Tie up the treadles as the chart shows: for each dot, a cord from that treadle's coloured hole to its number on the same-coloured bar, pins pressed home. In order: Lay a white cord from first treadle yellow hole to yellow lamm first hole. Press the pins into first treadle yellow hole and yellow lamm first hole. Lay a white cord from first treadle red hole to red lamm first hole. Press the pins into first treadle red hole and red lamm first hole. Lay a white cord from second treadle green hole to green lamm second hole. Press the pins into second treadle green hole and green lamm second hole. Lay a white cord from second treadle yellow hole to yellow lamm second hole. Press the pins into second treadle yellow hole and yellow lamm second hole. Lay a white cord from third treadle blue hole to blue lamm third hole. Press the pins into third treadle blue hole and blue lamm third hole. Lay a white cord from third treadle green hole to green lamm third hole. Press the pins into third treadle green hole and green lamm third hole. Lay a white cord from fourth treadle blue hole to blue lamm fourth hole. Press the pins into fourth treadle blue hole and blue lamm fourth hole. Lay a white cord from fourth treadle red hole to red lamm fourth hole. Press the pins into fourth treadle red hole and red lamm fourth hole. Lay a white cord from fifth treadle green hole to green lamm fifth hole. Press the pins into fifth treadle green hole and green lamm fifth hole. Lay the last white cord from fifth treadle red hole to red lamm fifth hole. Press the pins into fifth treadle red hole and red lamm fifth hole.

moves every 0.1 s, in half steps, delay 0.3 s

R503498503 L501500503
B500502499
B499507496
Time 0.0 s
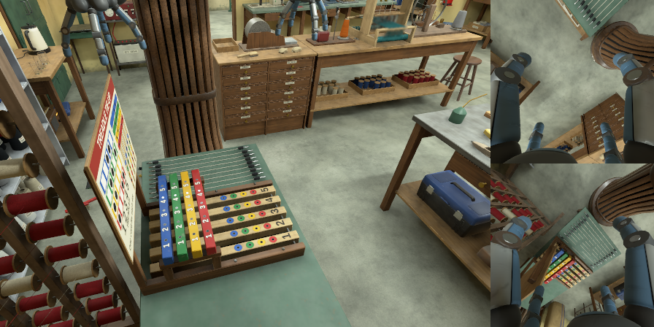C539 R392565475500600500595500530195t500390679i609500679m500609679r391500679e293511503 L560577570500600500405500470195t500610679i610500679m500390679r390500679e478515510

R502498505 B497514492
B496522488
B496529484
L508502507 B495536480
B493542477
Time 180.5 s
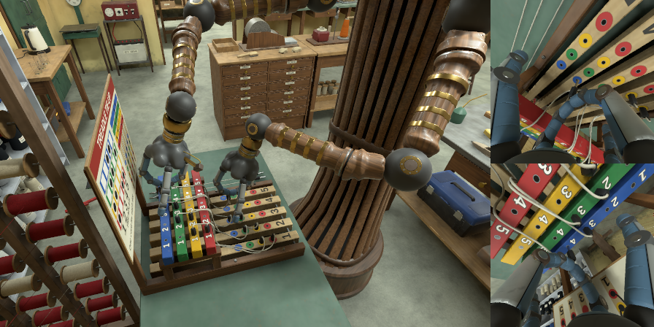C539 R431653413464593490410463476000t500493665i615500677m500508665r370500671e462551518 L484677426464593490589538524000t500507664i615500677m500492663r384500677e602611383

hold
hold
L499502499
L494506497
L493508496
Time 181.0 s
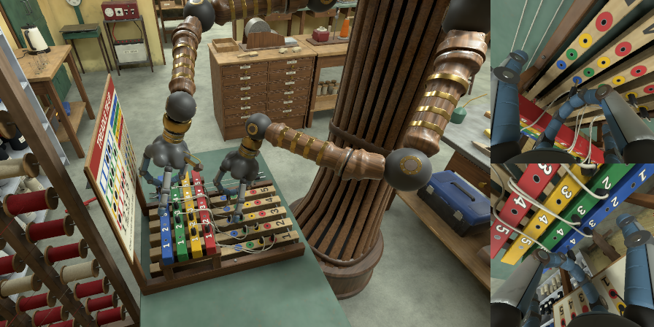C539 R431653413464593490410463476000t500493665i615500677m500508665r370500671e462551518 L484677426464593490589538524000t500507664i615500677m500492663r384500677e602611383

L494510494
L496510493
L496510493
L497510494
L499510496
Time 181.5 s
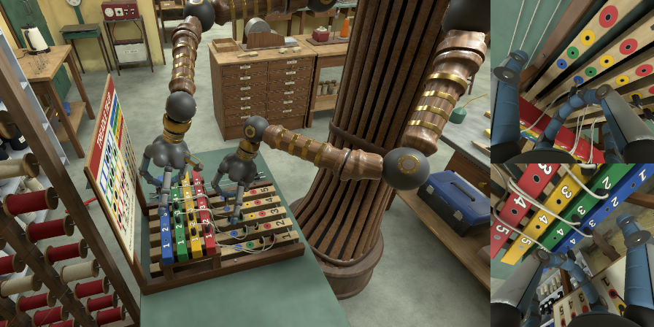C539 R431653413464593490410463476000t500493665i615500677m500508665r370500671e462551518 L482679425464593490590538524000t500507664i615500677m500492663r384500677e601612384

L506508500
L513506505
L511504503
L507500502
hold
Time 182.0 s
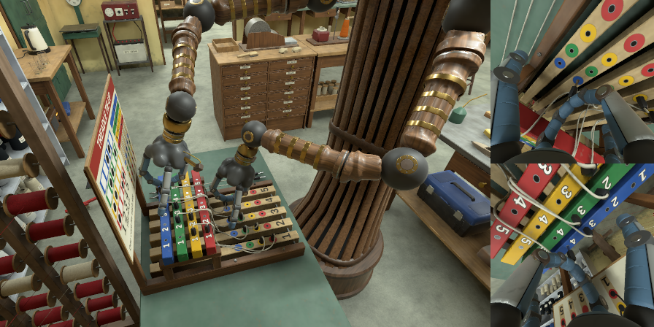C539 R431653413464593490410463476000t500493665i615500677m500508665r370500671e462551518 L481682424464593490590538524000t500507664i615500677m500492663r384500677e601612384

hold
hold
R503506500 L501496504
R503516500 L501496507
R503528500e506516483 L500504506
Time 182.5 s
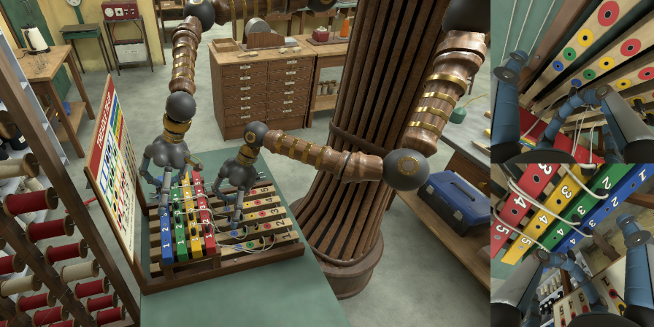C539 R431653413464593490410463476000t500493665i615500677m500508665r370500671e462551518 L482683424464593490589538524000t500507664i615500677m500492663r384500677e602613385

R504538502 L501512501
R503544503 L504512496
R499540499 L503508492e500498494
R497534500t500514489 L502512493
L500520494
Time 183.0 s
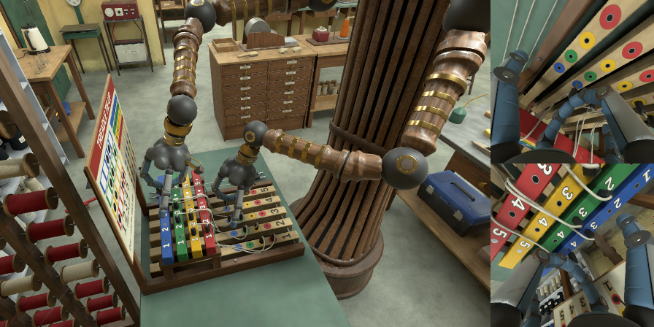C539 R432656413464593490410462476000t500494664i615500677m500508664r370500671e463553517 L482683425464593490589538524000t500507664i615500677m500492663r384500677e601613385

L501526499
L501528501
L501532501
L500532500
Lt500489491i501500499m500516488r499500499
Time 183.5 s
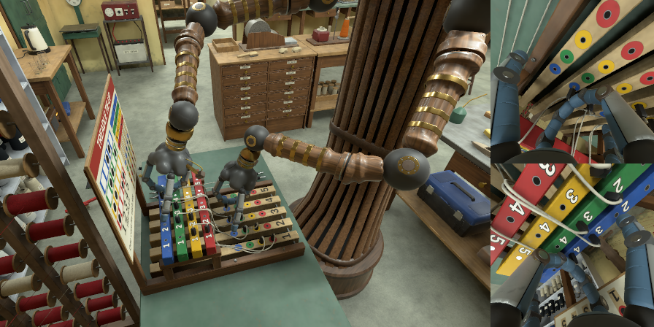C539 R432660413464593490410462476000t500494663i615500677m500509664r370500671e463555517 L483686424463593490589538524000t500507663i615500677m500492662r384500677e602614385

Lt500491493i504500498m500512491r496500498
Lt500494496i508500496m500508495r492500496
Lt500496497i512500494m500506497r489500494
Li513500493r488500493
Li511500494r489500493
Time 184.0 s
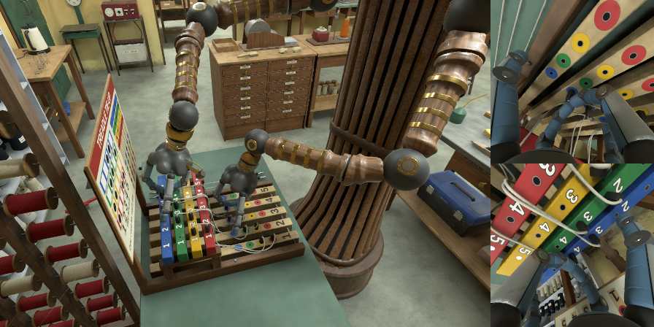C539 R432660413464593490410462476000t500494663i615500677m500509664r370500671e463556517 L483690424463592490589538524000t500507663i616500676m500492662r383500677e602615386

Li508500495r491500495
Li505500497r494500496
Li503500498
Li502500498r499500499
Li501500499
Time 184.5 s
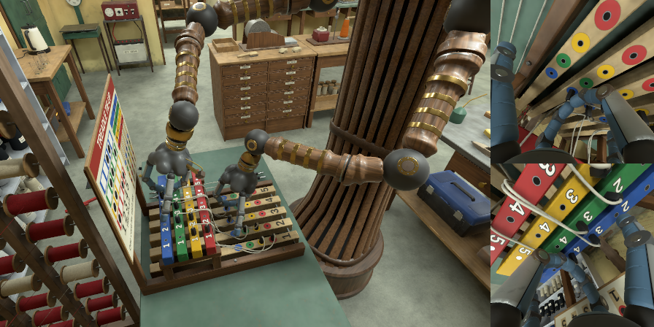C539 R432660413464593490410462476000t500494663i615500677m500509664r370500671e463556517 L483690424463592490589538524000t500508663i632500668m500492662r367500668e602615386

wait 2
R497512500 L497510500r499500500
R497508500t500511491i505500498m500481486r498500498 L497506500t500497498i502500499m500504498r498500499
R503498503t500501495i516500491m500493493r491500493 L500494503t500503499i506500496m500498500r495500496
R511484509t500491499i526500484m500505498r490500492 L503482506t500508500i509500493m500493501r494500495e494490494
R525466520500502500500t500490499m500509499r488500491 L510466516500502500500t500508500i507500494m500491501r495500495e492486491
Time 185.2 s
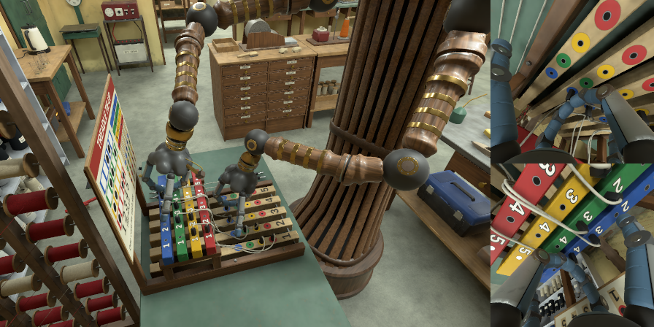C539 R432660413464593490410463476000t500494663i615500677m500509663r370500671e463555517 L483690424463593490589538524000t500508663i636500665m500492662r363500665e602615386

R539450535500504500500t500490501i514500490m500510501 L518450530499506499500t500507501
R543450551497512497500t500495501i509500493m500506502r494500495e489472538 L527448549497512497500t500503500i503500497r495500495
R537458565497520494500t500499500r495500496e490478545 L532456566497518494500t500501500
R522476576496530490500r495500496e492494555 L536472582496526490500
R508488584495538489500e493502565 L537486594495534489500
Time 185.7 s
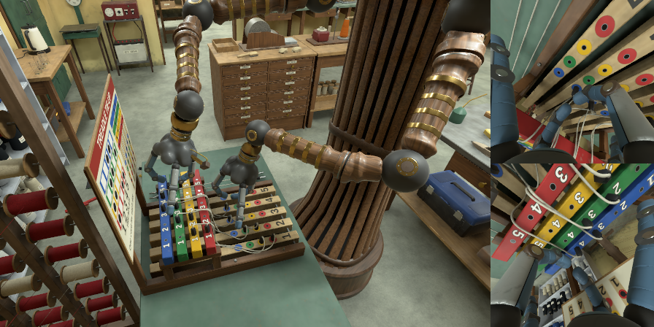C539 R437652418464593490410463479014t500483663i641500661m500516662r363500665e461551522 L485682429464593491590537521013t500517663i643500660m500484662r358500661e602613384

R498496590495542486500r495500496e495508573 L538496604493540487500
R495500593493546484500r495500495e499516581 L541500610493544487500
R495508593492548486500e504524576 L543502609493546487500
R492516590493546487500r496500496e507526574 L540506603493544487500
R488532583495546486500e510536562 L532512591493544487500
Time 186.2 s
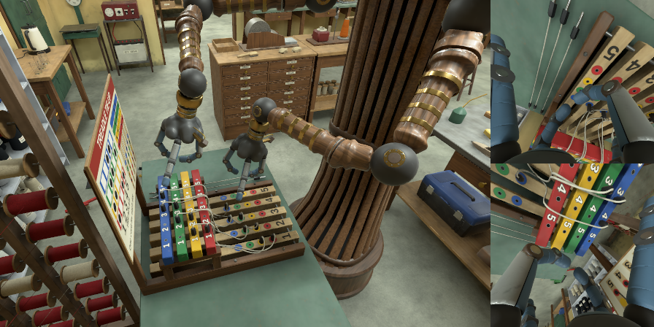C539 R440647441471596495405472511014t500483663i647500657m500517663r358500661e459547541 L495676454471595496595529490015t500517663i643500660m500483663r355500658e594610386

R483550577495546486500r495500496e514548558 L524520577495544486500
R476568570493546487500e517556550 L514528561495544486500
R473582564492546488500r495500496e521564546 L507534551493544487500
R470590559492546488500r498500498e523570533 L502536542495542489500
R468592550490546487500e524572522 L502536534495542489500
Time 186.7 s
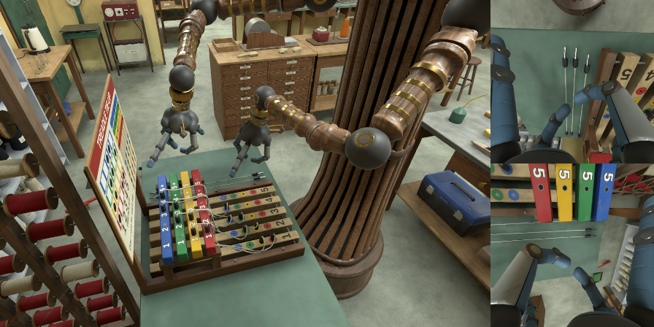C539 R436657465483599499417486554014t500483663i647500657m500517663r357500660e461556563 L504680480482598500585515449015t500517663i643500660m500483663r354500658e580605396

R462590533490544487500e523572503 L502536520495544489500
R460586513492544488500r498500498e518568478 L501536507493544487500
R458576485493544490500 L500532494495540489500
R459566459493540490500 L500528486496538490500
R465548440493534493500 L500522483495532491500
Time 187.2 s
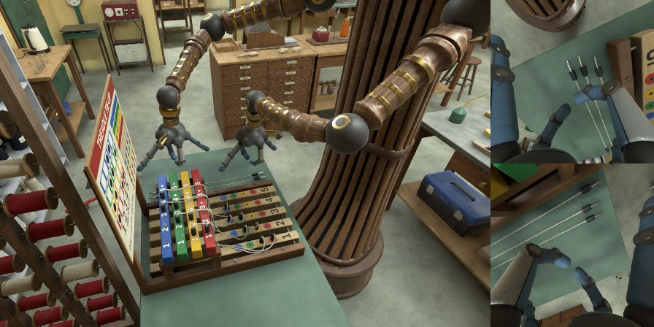C539 R426682477495600496448501586014t500483663i646500657m500517663r356500659e468574572 L504691489493600498557502418015t500517663i643500660m500483663r354500657e569601406

R473532434496526496500e501526408 L502516487496524493500
R483514447497516500500 L503508492497516494500
R490502466499510501500 L503504494499510499500
R498498483
R503496494499500501500
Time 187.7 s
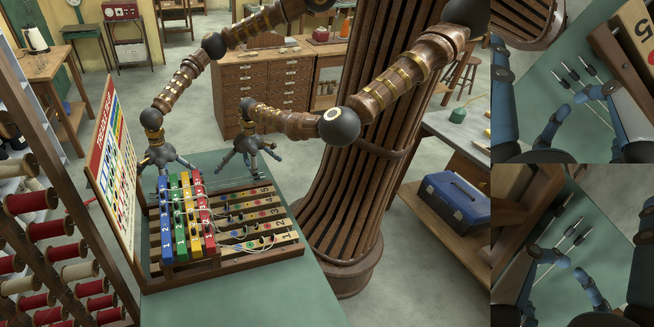C539 R417698465503600491479509597014t500483663i646500657m500517663r356500659e470587553 L504698486502600494529494404015t500517663i643500660m500483663r354500657e564598411

hold
R501498499499500501500
R503500497 L503500500
R504508499 L503510500
R504518499 L503520500500502500500
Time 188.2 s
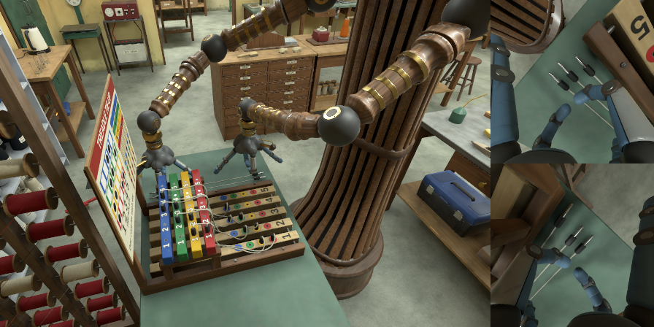C539 R415698462503599490483510598014t500483663i646500657m500517663r356500659e470588548 L504698485502600494526493404015t500517663i643500660m500483663r354500657e564597411

R504530502 L503532500
R504538502 L503540500500504500500e497510520
R504534502 L503536500
R503524500499500501500 L501524499
R503510500 L504512499
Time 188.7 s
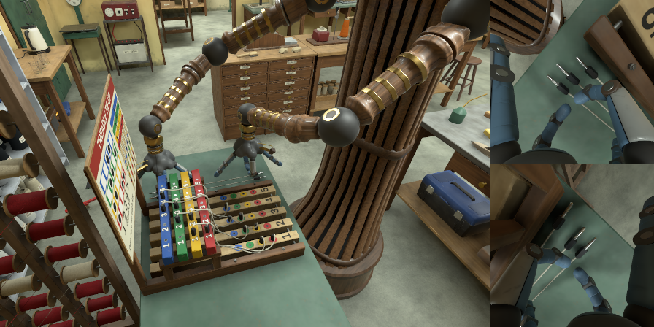C539 R416704461503599490483510598014t500483663i646500657m500517663r356500659e471591546 L504704486502600494525493403015t500517663i643500660m500483663r354500657e564599413

hold
Lm500500501
hold
Rt500503500m500499501r498500498 Lt500497500i503500497m500502501
Rt500505500m500496501 Lt500495500m500504501
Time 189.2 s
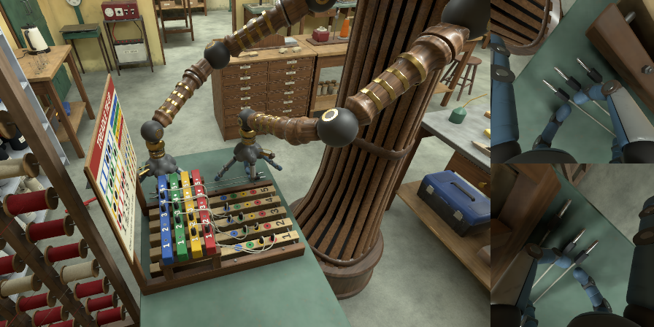C539 R416709462502599489483511598013t500483663i646500657m500516662r356500659e473594544 L504709485502600494524493403014t500517663i643500660m500484662r354500657e565601415

Lt500495500
Rt500505500m500496501 Lt500495500i503500497m500504501
Rt500505500m500496501 Lt500495500m500504501
Rt500505500m500496501 L503500500t500495500m500504501
Rt500505500m500496501 Lt500495500m500504501
Rt500505500m500495502 Lt500495500m500505501
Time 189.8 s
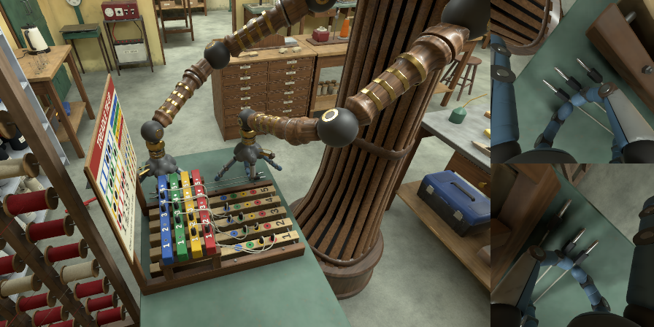C539 R416709462502599489483511598002t500489663i646500657m500511662r357500660e473594544 L504709485502600494524494403002t500511663i643500661m500489662r354500657e565601415

Rt500506500m500494502 Lt500494500m500506502
Rt500504496i499500501m500494496r498500498 Lt500496496i503500497m500505496r500500501
Rt500511490i496500504m500486488r501500501 Lt500490491i500500499m500514488r504500504
Rt500516485i492500507m500479481r505500504 L501506499499500499500t500485486i497500503m500521481r508500506
Rt500517486i491500508m500478481r508500506 Lt500484487i494500505m500523482r508500506
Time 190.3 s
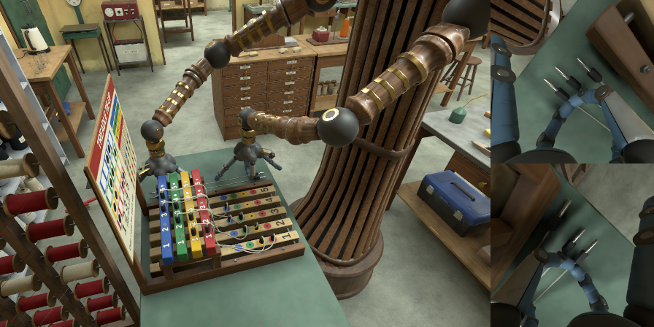C539 R416708462502599489483511598000t500492666i646500657m500508666r357500660e473594544 L504708486502600494524494403000t500507666i642500661m500492666r354500657e565601415

R503496500i492500507m500478482r509500507 L503498500i494500505m500522482r508500506
R504490502i491500507r508500506 L503492500i493500505r508500506
R506478506501498501500i493500505r508500505e493486504 L503480503i494500504r508500506
R511466514504496502500i495500504r505500503e490478515 L503468509501496501500i496500503r508500505
R519460532507492502500r503500502e489476532 L501462516504492502500i495500503r508500505
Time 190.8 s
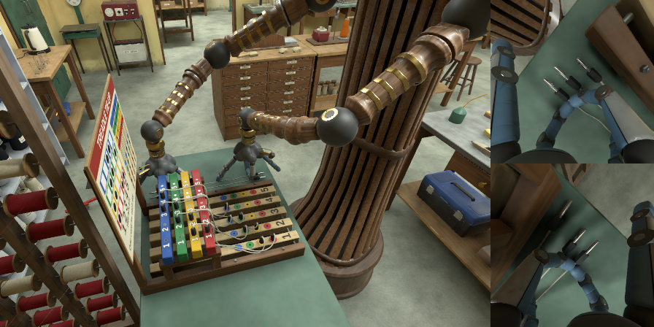C539 R416708461502599489483511598000t500493665i637500666m500507664r365500667e473594544 L504708485502600493524493403000t500507665i635500667m500492664r362500663e564601415

R527456543507488502500r506500503e490476545 L501458521506488503500r508500505
R531452550508484503500r506500503e492470552 L501456527506484503500i498500501r508500505
R534448553510480504500i499500501r504500502 L502458528506480503500i497500501r509500505
R533436543510476504500r505500502 L505456528504476507500i497500502r508500504
R530424532506472506500i499500500r505500502e488452545 L508454526503474509500i496500502r506500503
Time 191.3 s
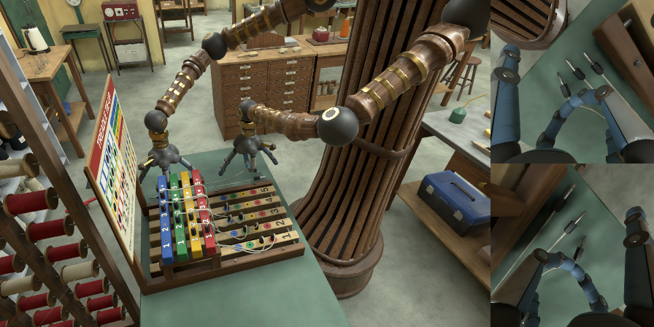C539 R420699469501600494475506597000t500493665i629500671m500507664r375500673e470588554 L504699490501600496531496405000t500507665i627500672m500492664r374500672e564599413

R529416519503470506500e489446544 L511450526501474510500i495500502r504500502
R525412515503470506500r505500502e491448537 L511450523500474508500i498500501
R524418510501474507500e492452530 L511456520498474507500i497500501
R520430509500478506500e495458524 L509462519498478507500i496500502
R514450506501484501500 L508472514500486506500i497500501
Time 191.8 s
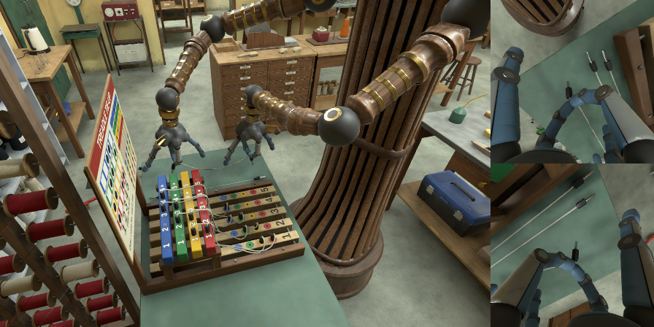C539 R428679479494600498452498587000t500493665i624500674m500507665r382500676e468575571 L505686497494600499552502415000t500507665i621500675m500492664r383500677e564598412

R510470502500490500500 L505484509500492503500i497500501
R506486500500494500500 L504494502i497500501
L503496500500498500500
hold
hold
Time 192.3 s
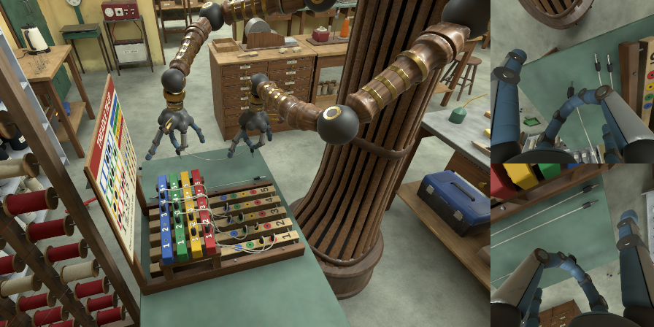C539 R431666481490599497438496579000t500493665i623500675m500507665r385500677e467565578 L506679501490599497565504424000t500507665i617500676m500492664r384500677e564598413

hold
hold
R504494496 L504496496
R506488489501496501500 L504494490501496501500
R509478480503490503500 L508488479501490504500
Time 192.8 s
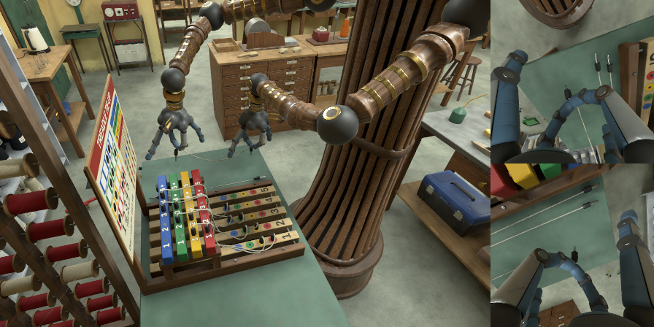C539 R431665481490599497438496578000t500493665i623500675m500507665r385500677e467565578 L506678501490599497565504424000t500507665i616500677m500492664r384500677e564598413

R513466471503486506500 L512482469503486506500e515500469
R519452457504480507500e483466464 L515476458506480506500
R521444447506474506500 L518472447506476506500
R524440438507470507500 L520470437504472507500
R527440436505468509500 L524470433505470509500
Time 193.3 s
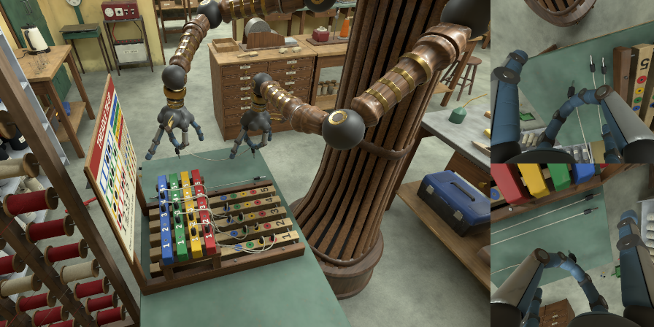C539 R433660475487599498431493572000t500493665i623500675m500507665r385500677e465562576 L507675496487599497571508430000t500507665i616500677m500492664r384500677e566598408

R533448433505468509500e485464437 L527474430505468509500e558512442
R536458430507468510500e486466430 L531480429505468509500e562512444
R541470425505468509500e489478425 L536486422504470507500e571516444
R544480422505468509500e493486421 L540492418504470507500e581518445
R546486420505468509500e496490418 L543496418505468509500e588516447
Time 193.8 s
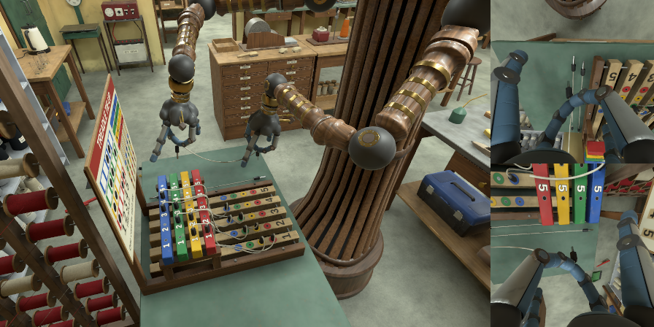C539 R439645458480598499414483549000t500493665i623500675m500507665r385500677e461551562 L513668477479598499587518454000t500507665i616500677m500492664r384500677e580602392

R547490422505468509500e499492418 L543498418505468509500
R547494425505468509500e503496417 L536500419504470507500
R546496429505468509500e506494422 L527504424504470507500
R540502440504468510500 L510512432505470509500
R534512451504470510500 L490522440505470509500
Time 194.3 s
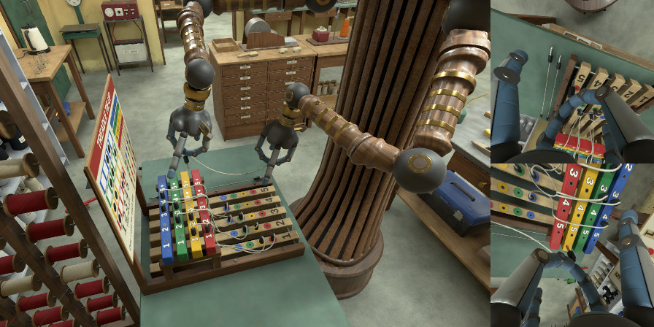C539 R451641436473596497405474519000t500493665i623500675m500507665r385500677e459546540 L523666454472596497595528483000t500507665i616500677m500492664r384500677e604607376

R528518465505470509500 L470528451504470507500
R523522478504472507500e506504466 L457534464504472507500
R516520488503478506500 L458530474503478506500
R511516495503482506500 L465524484503484506500
R510510496500488503500 L478514491500490506500
